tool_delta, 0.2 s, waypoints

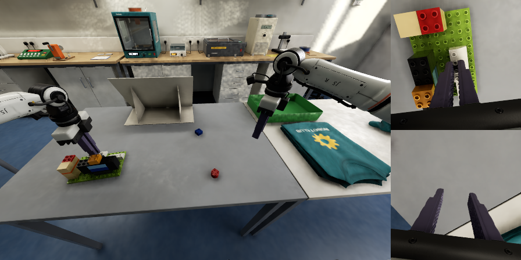R 255 353 393, 0 100 0, 61 0 79, 45. L -420 430 346, 0 100 0, -18 0 98, 9. Base. Head -9 41. Camera 495, 0 66 75, 100 0 0

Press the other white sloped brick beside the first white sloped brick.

R500500500 L501500502500500500491 B500500500
